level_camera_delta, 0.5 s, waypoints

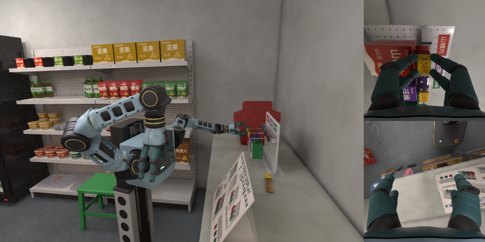R -85 304 618, 0 100 0, 42 0 91, 112, tips 19 -66 131, 19 66 131, -19 66 131, -19 -66 131. L 475 485 1577, 98 -3 -19, -3 -100 1, 21, tips 19 19 130, 19 -19 131, -19 -19 131, -19 19 131. Base. Camera 701, -1 25 97, 100 4 0

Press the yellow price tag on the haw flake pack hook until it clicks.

R499500500500500500500i500500500m500500500 L500499505500500500485t500485494i500525489m500525489r500477490 B500500500
